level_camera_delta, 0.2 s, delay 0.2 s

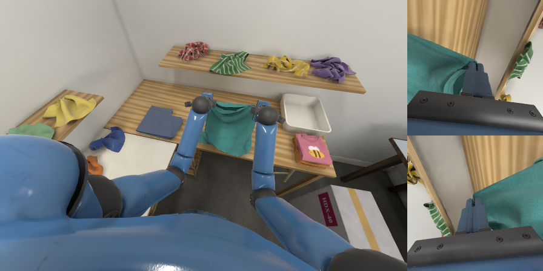R 285 519 534, 19 59 78, -17 81 -57, 4. L 35 519 597, 20 58 79, 11 -81 57, 2. Base. Camera 1611, 0 82 57, 100 0 0

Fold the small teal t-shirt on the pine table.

R501451474506500499501 L500451474505500499501 B500500500
